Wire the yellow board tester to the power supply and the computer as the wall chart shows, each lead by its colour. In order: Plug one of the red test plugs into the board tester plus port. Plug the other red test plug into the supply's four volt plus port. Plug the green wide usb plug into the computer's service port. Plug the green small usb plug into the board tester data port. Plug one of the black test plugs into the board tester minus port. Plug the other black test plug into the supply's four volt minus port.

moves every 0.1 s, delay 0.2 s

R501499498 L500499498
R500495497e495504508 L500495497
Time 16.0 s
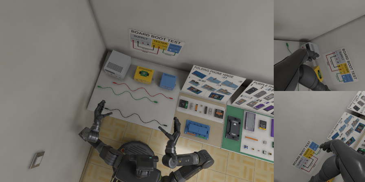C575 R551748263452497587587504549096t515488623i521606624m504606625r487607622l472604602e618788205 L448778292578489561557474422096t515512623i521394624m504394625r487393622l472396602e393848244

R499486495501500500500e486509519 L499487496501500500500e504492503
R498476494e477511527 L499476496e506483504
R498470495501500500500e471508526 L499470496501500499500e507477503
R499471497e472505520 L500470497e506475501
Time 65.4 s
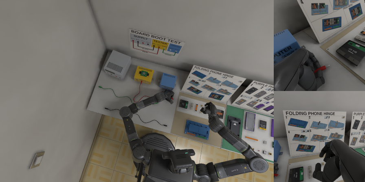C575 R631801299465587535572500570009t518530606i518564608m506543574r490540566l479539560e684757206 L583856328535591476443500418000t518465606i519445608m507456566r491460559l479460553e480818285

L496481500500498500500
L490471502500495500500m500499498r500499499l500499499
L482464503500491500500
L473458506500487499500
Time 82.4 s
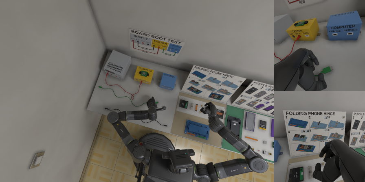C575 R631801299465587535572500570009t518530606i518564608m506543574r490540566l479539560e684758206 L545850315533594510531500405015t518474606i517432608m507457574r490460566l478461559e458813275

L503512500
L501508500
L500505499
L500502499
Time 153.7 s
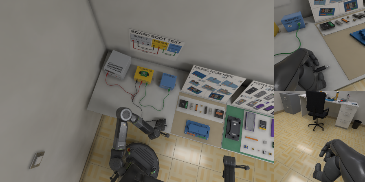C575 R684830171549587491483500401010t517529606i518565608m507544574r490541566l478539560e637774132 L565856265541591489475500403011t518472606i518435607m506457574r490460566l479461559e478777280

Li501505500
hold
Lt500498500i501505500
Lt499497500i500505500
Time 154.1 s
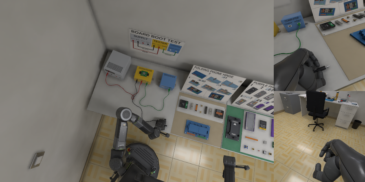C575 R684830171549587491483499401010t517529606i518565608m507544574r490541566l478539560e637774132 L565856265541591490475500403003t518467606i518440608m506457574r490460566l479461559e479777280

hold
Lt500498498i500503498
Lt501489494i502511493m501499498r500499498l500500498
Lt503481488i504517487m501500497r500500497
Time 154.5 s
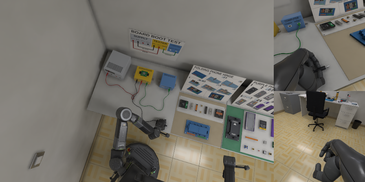C575 R684830171549587491483500401010t517529606i518565608m507544574r490541566l478539560e637774132 L565856265541591490475500403000t517465606i518444608m506457574r490460566l479461559e479777280

Lt502485492i503514491m500500497l500500497
Lt502486493i503514492m500500497r500500497
Lt501490496i502510495m500500497r500500497l501500498
Lt501490495i502511494m500500497r500500497l501499498
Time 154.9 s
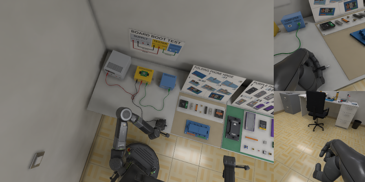C575 R684830171549587491483500401010t517529606i518565608m507544574r490541566l478539560e637774132 L565856265541591490475500403000t518464605i519444607m506457571r491460563l479461557e479777280

Lt501487493i502512492m500500497r500500497l500499498
Lt502485492i502515491m500500497l500500498
Lt502483490i501516489m500500497r499499497l500500498
Lt503480487i503519486l500499498
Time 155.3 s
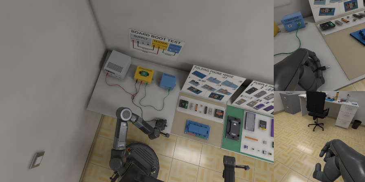C575 R684830171549587491483500401010t517529606i518565608m507544574r490541566l478539560e637774132 L565856265541591489475500403000t518464606i521444608m506457567r491460559l479460554e479777280

L499497500t503479487i504519486m500499498
L499494500r500499499l500499499
L498488500t503481488i504518487m500499499l500499499
L496481502501499500500t502485491i503515490m500499498r500499499l500499498e495486498
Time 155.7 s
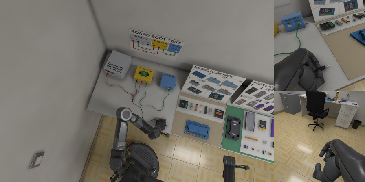C575 R684830171549587491483499401010t517529606i518565608m507544574r490541566l478539560e637774132 L565856265541591489475500403000t517464606i519445608m506456564r490459557l478459552e478776280

L490472505501496500500t502490494i502511493r500499498e488480497
L484464510500492500500t502491495i502510494r500499499e481476496
L477458516500489499500r500498500e471475494
L470460520500487499500m500500501
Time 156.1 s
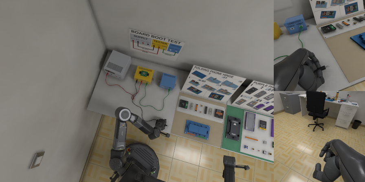C575 R685830171549587491483499401010t517529606i518565608m507544574r490541566l478539560e637774131 L563848267541591492478501402000t518464606i521445608m506455562r490458555l478458550e474769279

L463468526501486499500t502488493i499512492l500500501
L458480530500486499500t502486492i499514491
L453491534500486500500t503484490i501515489
L451497535500486499500t503482489i503517488e448522494
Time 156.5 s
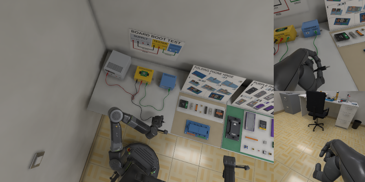C575 R684830171549587491483500401010t517529606i518565608m507544574r490541566l478539560e637775131 L551834275543590499495501400000t518464606i520445608m506455562r490456556l478458550e458765277

L450499536501486499500t502486492i502513491
L450500536501486499500t502491495i502509494m500500499r499500499l500500499
L449499536501486500500i502509495e452527485
L450499535501486500500l501500500
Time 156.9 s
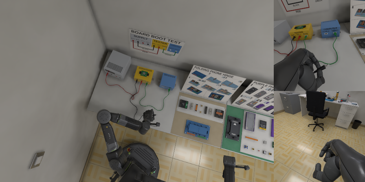C575 R684830172549587491483499401010t517529606i518565608m507544574r490541566l478539560e637775131 L533833289544590507514501401000t518464606i519445608m506455562r490456556l478458551e437773273

L450499536501485499500m500500501
L450500536501485499500
L450499537501485499500
L451499536500486500500
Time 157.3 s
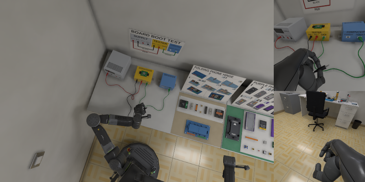C575 R684830172549587491483500401010t517529606i518565608m507544574r490541566l478539560e637774132 L513833303543589516532502405000t519464606i521445608m506455562r489456555l478458550e421783266

L451499535500486499500
L450499535501486499500
L450499536501486499500
L451499536501486500500
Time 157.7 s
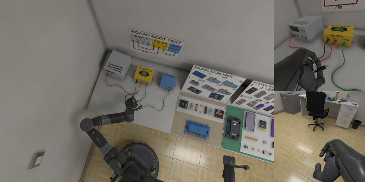C575 R684830172549587491483499401010t517529606i518565608m507544574r490541566l478539560e637774132 L494833317540589524550501413000t519464606i521445608m506455563r489456555l478458550e411789258

L452499535501486500500t501490495i500511493r500500501
L452498535501485500500t501491496i500510494
L450498536501485499500
L450498536501485499500
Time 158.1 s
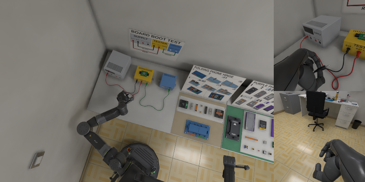C575 R684830172549587491483499401010t517529606i518565608m507544574r490541566l478539560e637774132 L475833332535588532565501424000t519464606i521445608m506455563r489457556l478458550e408792254

L451499535501486499500t502488494i501511492
L452500535501486499500t502486492i501513490
L454505533501486500500t502484491i503515490
L458512531501486500500t502482489i504516488
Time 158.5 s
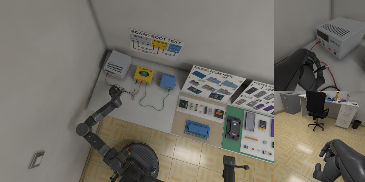C575 R684830172549587491483499401010t517529606i518565608m507544574r490541566l478539560e637774132 L455834346530588538578501438000t519464606i519445608m506455563r490457556l478458551e407792253

L464523527501486500500t503480487i505518486
L470531524501487499500t503479487i505519485
L479530521501489500500
L488523518501492500500
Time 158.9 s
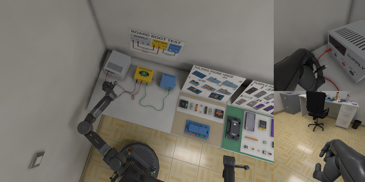C575 R684830172549587491483499401010t517529606i518565608m507544574r490541566l478539560e637774132 L439840358523587543588500453000t519464606i519445608m506455563r490457556l478458551e411790258

L498512513
L501504508
L502499504t502483490i504516488r500500499
Lt501488493i503513491m500500498r500500498l500500499
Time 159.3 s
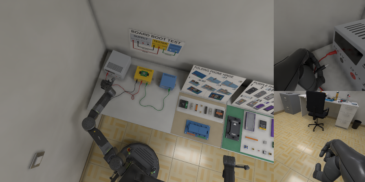C575 R684830172549587491483499401010t517529606i518565608m507544574r490541566l478539560e637774132 L435848365519587546592500461000t519464606i519445608m506455563r490457556l478458551e417790263

Lt501492496i502509494m500500499
L501498499
Lm500500501r500500501l500500501
hold
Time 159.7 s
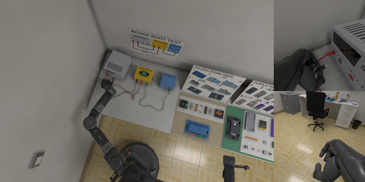C575 R684830172549587491483499401010t517529606i518565608m507544574r490541566l478539560e637774132 L435849366519587546592500461000t519464606i519445608m507455561r490457555l478458550e417790263

hold
L501498498
hold
hold
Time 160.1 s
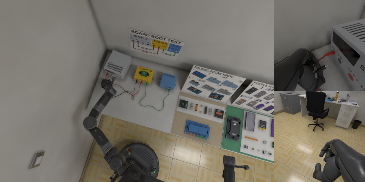C575 R684830172549587491483499401010t517529606i518565608m507544574r490541566l478539560e637774132 L435848366519587546592500461000t519464606i519445608m507455562r490457556l477458551e417790263

L500498499
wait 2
L501497501498500501500
L501497503496500502500
L502497506492499503500e518492514
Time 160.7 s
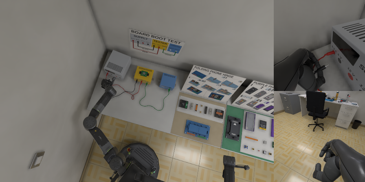C575 R684830172549587491483499401010t517529606i518565608m507544574r490541566l478539560e637774132 L435848366519587546592500461000t519464606i519445608m507455562r490457556l477458551e418790264

L502497508489499505500
L504495511487500506500
L504495510487500506500t500491496
L504496510490500504500
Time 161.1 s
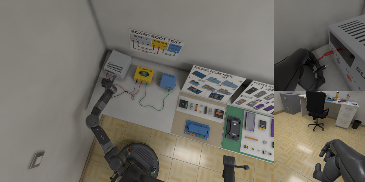C575 R684830172549587491483499401010t517529606i518565608m507544574r490541566l478539560e637775132 L436848368515592536592500462000t519464606i519445608m507455562r490457556l477458551e426787270

L503497508493499503500
L502498506496499502500
L502498503
hold
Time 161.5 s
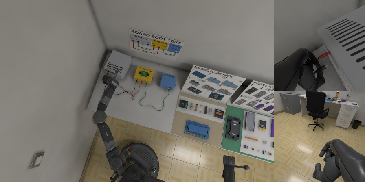C575 R684830172549587491483499401010t517529606i518565608m507544574r490541566l478539560e637774132 L437848372510597523593500462000t519464606i519445608m507455562r490457556l477458551e437786275

hold
hold
L500498501
L500499503
L501499504
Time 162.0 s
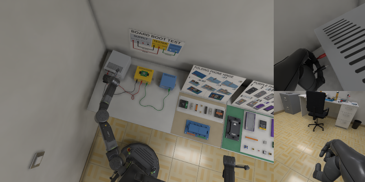C575 R684830172549587491483499401010t517529606i518565608m507544574r490541566l478539560e637774131 L437848372509597523593500462000t519464606i519445608m507455562r490457556l477458551e438786276

L502499503
L503498503
L502498503
L501498503
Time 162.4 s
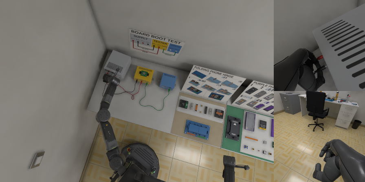C575 R684830172549587491483499401010t517529606i518565608m507544574r490541566l478539560e637774132 L438848374509597522593500462000t518464606i519445608m507455562r490457556l477458551e441787277

Lt501489494i502512492
Lt502487493i503514491
Lt503484491i503516489
Lt503482490i503517487
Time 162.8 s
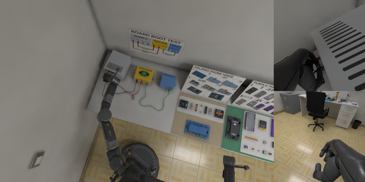C575 R684830172549587491483499401010t517529606i518565608m507544574r490541566l478539560e637774132 L438848375509597523593500463000t517464606i520445608m507455562r490457556l477458551e442788277

Lt503480488i504519485
Lt504479487i505520484
hold
L502498501
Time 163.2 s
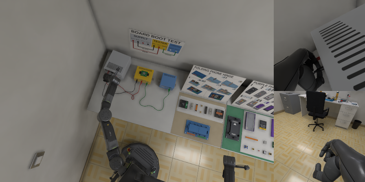C575 R684830172549587491483499401010t517529606i518565608m507544574r490541566l478539560e637774132 L438848375509597523593500462000t517464606i519445608m507455562r490457556l477458551e442788277

L503497503
L504497504500496500500
L504498503500493500500
L504498502500493500500
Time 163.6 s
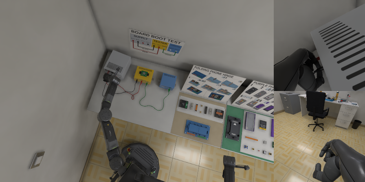C575 R684830172549587491483499401010t517529606i518565608m507544574r490541566l478539560e637774132 L439847376509597523593500463000t517464606i519445608m507455562r490457556l477458551e445788278

L503499503501497500500
L502499504501504500500
L501499504500509500500
L501498504500509499500
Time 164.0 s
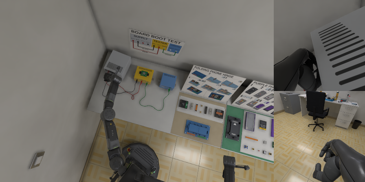C575 R684830172549587491483500401010t517529606i518565608m507544574r490541566l478539560e637774132 L439848376507597523595501469000t516464606i519445608m507455562r490457556l477458551e448789279

L502498504
L504498504501497500500
L505498504500491500500
L506498505500488500500
